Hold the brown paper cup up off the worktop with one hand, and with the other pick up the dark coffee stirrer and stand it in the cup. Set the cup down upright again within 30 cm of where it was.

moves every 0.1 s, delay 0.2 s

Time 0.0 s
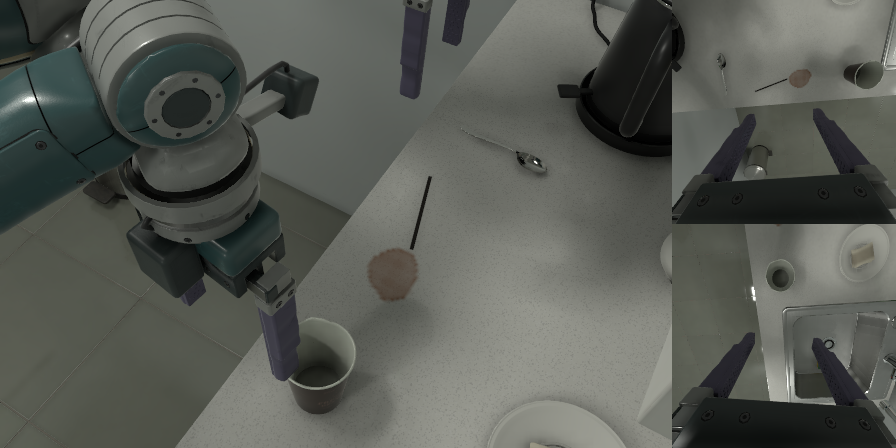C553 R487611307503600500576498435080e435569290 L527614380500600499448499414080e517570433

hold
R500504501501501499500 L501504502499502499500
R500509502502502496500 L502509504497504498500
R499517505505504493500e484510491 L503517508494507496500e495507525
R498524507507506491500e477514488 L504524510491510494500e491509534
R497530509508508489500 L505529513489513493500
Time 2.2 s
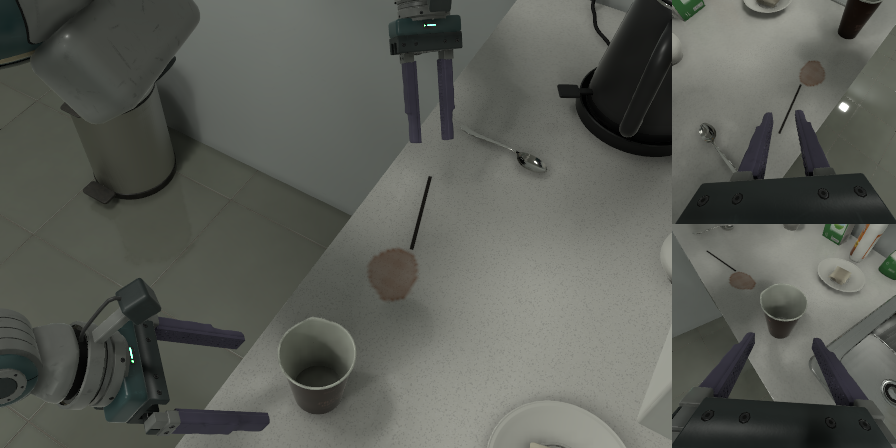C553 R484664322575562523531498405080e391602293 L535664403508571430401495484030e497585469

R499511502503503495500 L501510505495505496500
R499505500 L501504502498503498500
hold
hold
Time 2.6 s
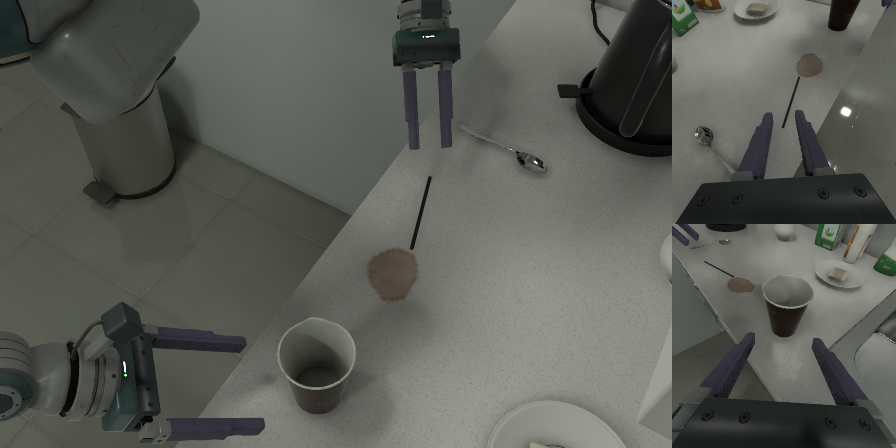C553 R483668323581555522526500404080e388608298 L536669405506565424400500492030e496591468

hold
R507502502
R514505505e509513508
R523508508
R528511509
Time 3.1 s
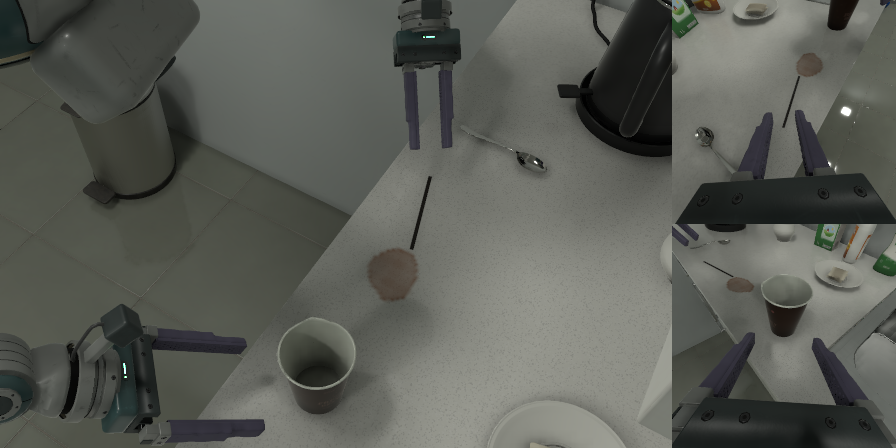C553 R484669323581555522527500404080e390610299 L536669405506565424400500493030e496591468

R533511509e527519516
R533510510
R528507510
R523505507
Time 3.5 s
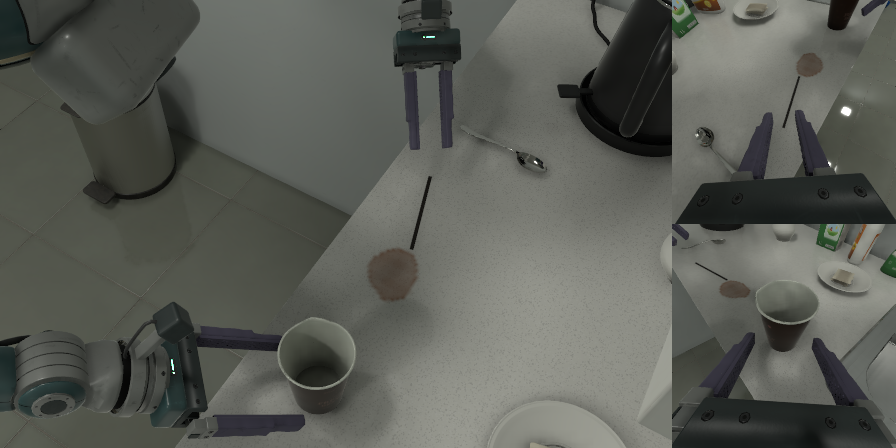C553 R496673326581555522527500404080e400617304 L536669405506565424400500493030e496591468

R517504505
R512502503
R506501502
hold
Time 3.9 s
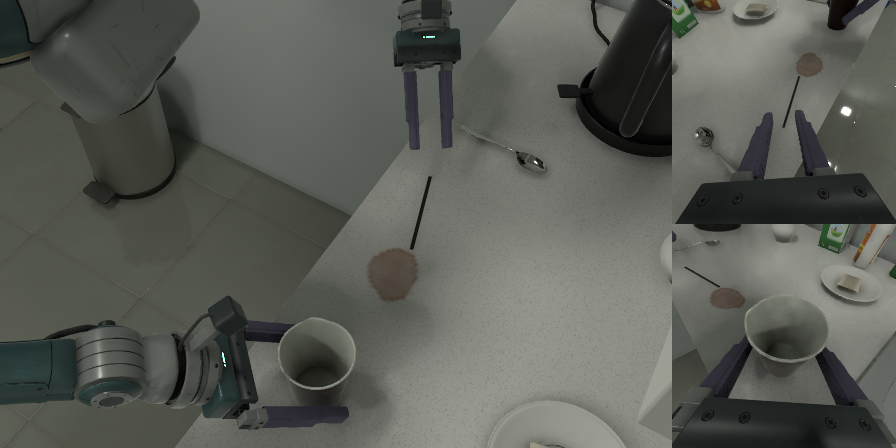C553 R505675329581555522527500404080e407619307 L536669405506565424400500493030e496591467

hold
R499500499500501500497
hold
R500500500
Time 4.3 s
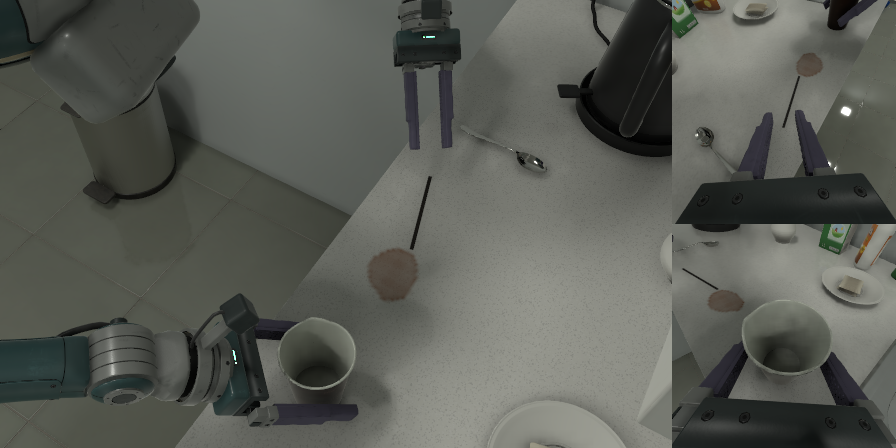C553 R506675329581555522526500404080e407619308 L536669405506565424400500493030e496591467

R501500500500500500496
hold
R500500500500500500497
hold
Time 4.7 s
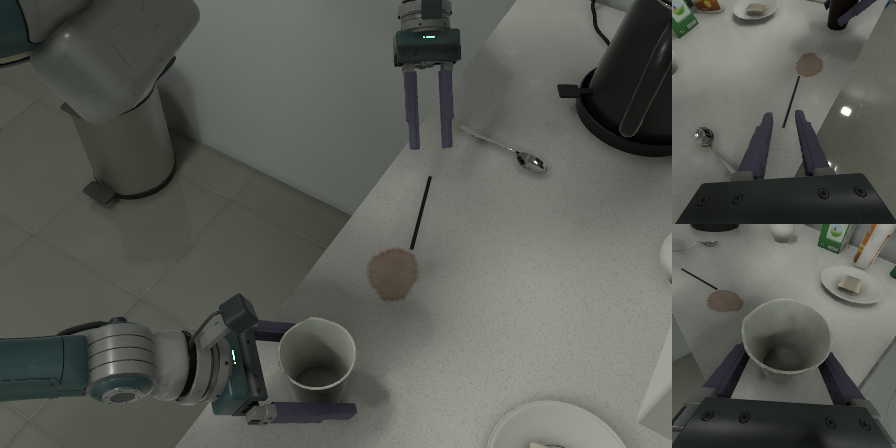C553 R506675329581555522526500403076e407619308 L536669405506565424400500493030e496591467

R500500500500500500497
hold
R500500500500500500497
hold
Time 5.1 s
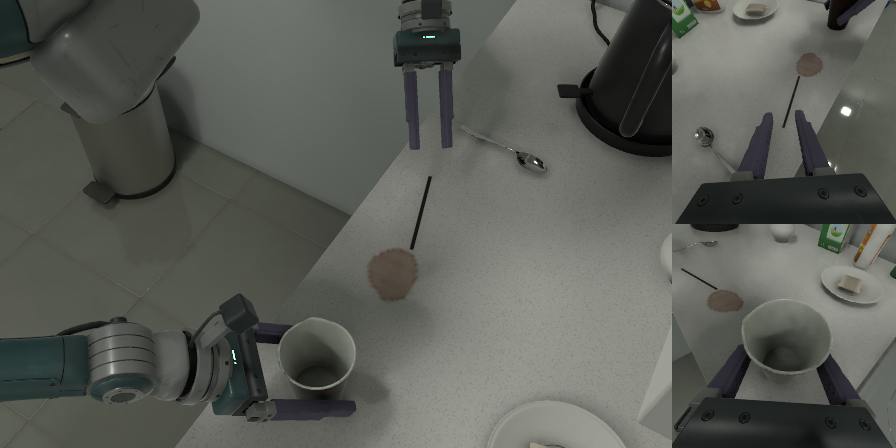C553 R506675329581555522526500403070e407619308 L536669405506565424400500493030e496591467

R500500500500500500497
hold
hold
hold
